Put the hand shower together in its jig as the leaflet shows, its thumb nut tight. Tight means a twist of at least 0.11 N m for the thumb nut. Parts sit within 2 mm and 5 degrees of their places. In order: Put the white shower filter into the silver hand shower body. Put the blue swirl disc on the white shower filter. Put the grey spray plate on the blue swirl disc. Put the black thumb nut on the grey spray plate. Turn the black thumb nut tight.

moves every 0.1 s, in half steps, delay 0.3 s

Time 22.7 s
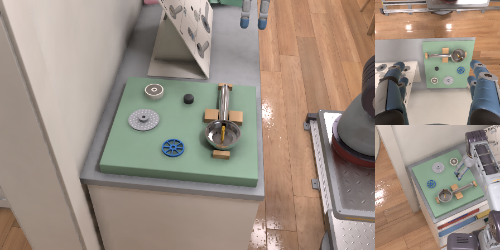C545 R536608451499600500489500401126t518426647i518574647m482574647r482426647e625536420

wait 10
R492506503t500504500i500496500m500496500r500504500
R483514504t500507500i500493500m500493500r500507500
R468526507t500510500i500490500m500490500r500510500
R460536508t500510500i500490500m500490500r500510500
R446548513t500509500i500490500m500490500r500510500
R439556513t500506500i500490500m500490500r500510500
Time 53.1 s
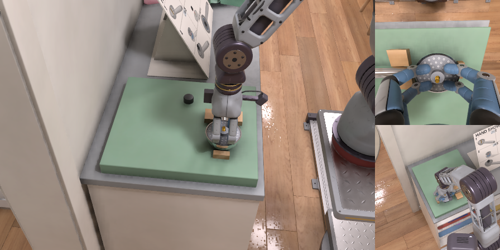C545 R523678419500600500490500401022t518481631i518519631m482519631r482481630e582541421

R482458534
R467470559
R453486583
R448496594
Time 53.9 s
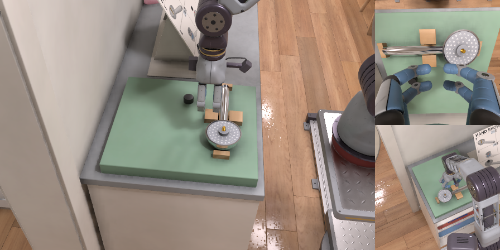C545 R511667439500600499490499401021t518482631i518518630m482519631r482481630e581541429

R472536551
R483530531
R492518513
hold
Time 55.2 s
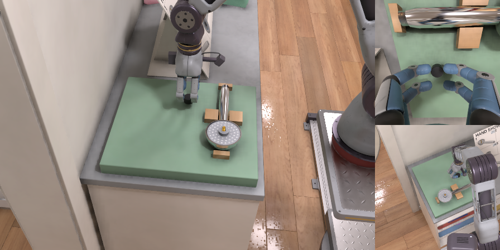C545 R501680456500600500490500401021t518482631i518518630m482518631r482481630e564550438

hold
hold
R500500500
hold
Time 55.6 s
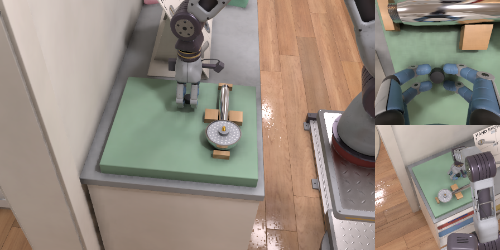C545 R501684456500600500490500401021t518482631i518518630m482518631r482481630e562551439

Rt500503500i500497500m500496500r500503500
Rt500505500i500495500m500495500r500505500
Ri500495500m500495500r500505500
Rt500504500i500495500m500495500r500505500
Rt500503500i500495500m500495500r500505500
Rt500503500i500495500m500495500r500505500
Rt500503500i500495500m500495500r500505500
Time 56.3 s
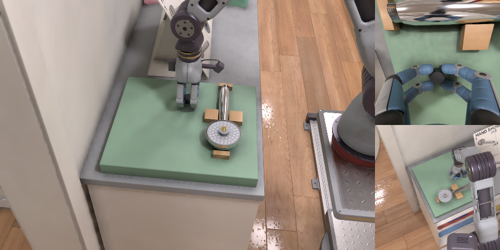C545 R501684456500600500490500401011t518486631i518514631m482514631r482486630e562551439

Rt500500499i500498499m500498499r500502499
Rt500500498i500498498m500498498r500502498
hold
R500496500t500503499i500497498m500497498r500503498
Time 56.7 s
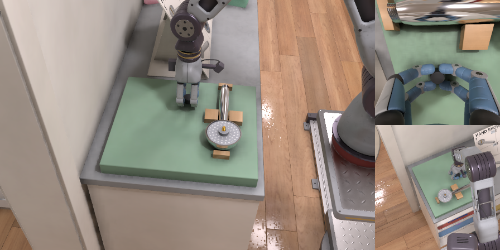C545 R501684456500600500490500401005t518489631i518510631m482510631r482490631e562551439

R500486500i500497499m500497499r500503499
R503468498t500502500
R506452491
R515446473
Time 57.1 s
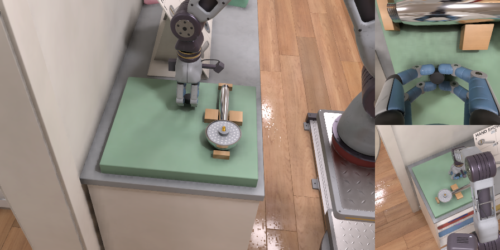C545 R501684456500600500490500401004t518489630i518509630m482509630r482490630e563551439

R527450450
R541460429
R549470413
R554480405
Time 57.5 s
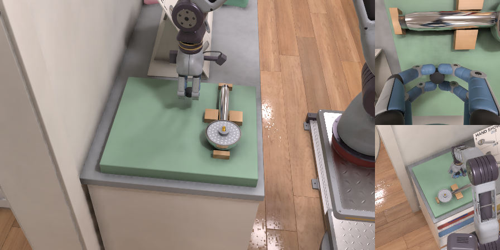C545 R502676454500600500490500401003t518489630i518509630m482509630r482490630e569548436

R554488405
R551494412
R545500421
R536502436
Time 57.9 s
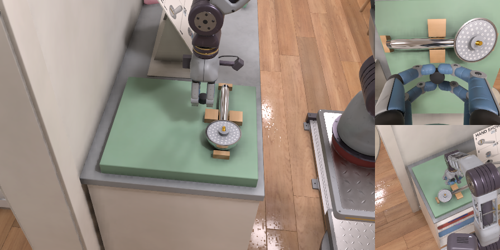C545 R513669436500600500490500401003t518489630i518509630m482509630r482491630e583541426

R526502456
R515500475
hold
R501500497
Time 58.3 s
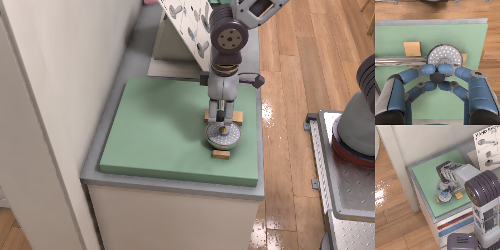C545 R521669422500600500490500401003t518489630i518509630m482509630r482491630e588539423

hold
hold
R500502500
R499506498
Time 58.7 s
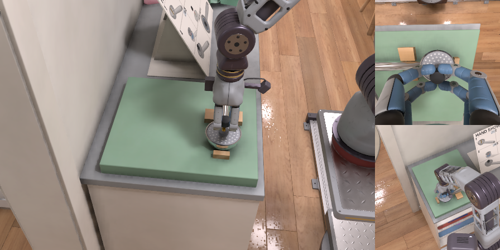C545 R523669419500600500490500401003t518489630i518509630m482509630r482491630e589539422

R499510498
R499510498
R499510498
R500510500
R500510500
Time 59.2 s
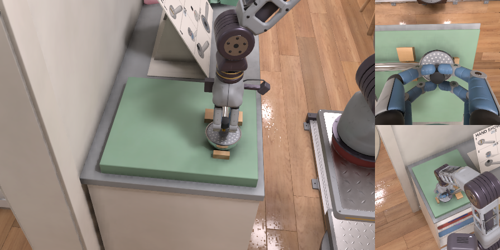C545 R522670418500600500490500401003t518489630i518509630m482509630r482491630e588539422

R500508500
R500508500
R500508500
R500508500
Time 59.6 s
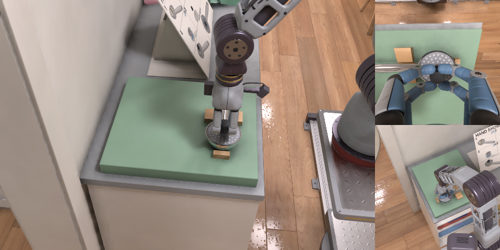C545 R522672418500600500490500401003t518489630i518509630m482509630r482490630e586540422

hold
R500500500
hold
hold
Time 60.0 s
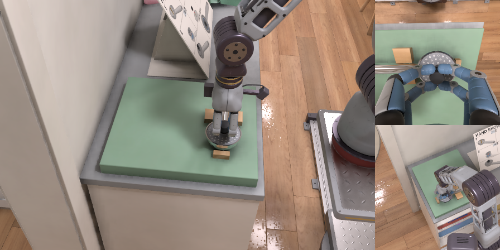C545 R522673418500600500490500401003t518489630i518508630m482508630r482491630e586540422

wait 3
R499500498500524500500
R499500498500550500500
R500500500501580502500
R500500500503600501500
R500500500502612499500
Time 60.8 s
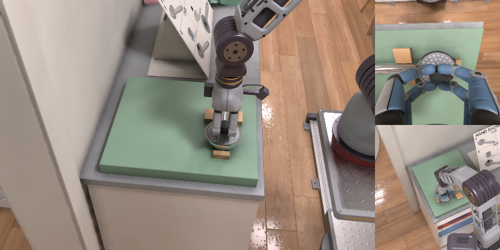C545 R522673418500600500480500402003t518489630i518508630m482508630r482490630e586540422

R500502500500614500500
R500502500500614500500
R502500499501614502500
R502500499500614500500
